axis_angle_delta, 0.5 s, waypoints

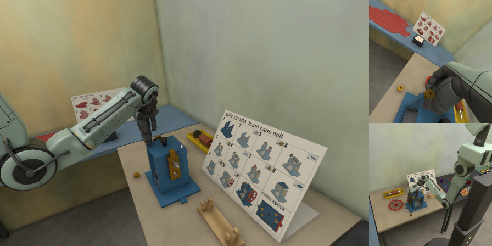R 482 176 206, 1 0 -100, 29 96 0, 24, tips 19 33 149, 31 76 150, 8 77 150, -13 49 80. Base. Camera 261 -510 553, 47 79 -38, 83 -54 -10

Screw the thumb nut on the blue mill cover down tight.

position: 0.0 0.1 0.0; rotation: 0.00 0.01 -1.00 24.0; gripper: 0.0; thumb: 0.3 2.4 -0.8; index: -0.2 -1.4 -0.4; middle: -0.1 -1.2 -0.4; ring: 0.0 0.0 -0.3
base: 0.0 0.0 0.0
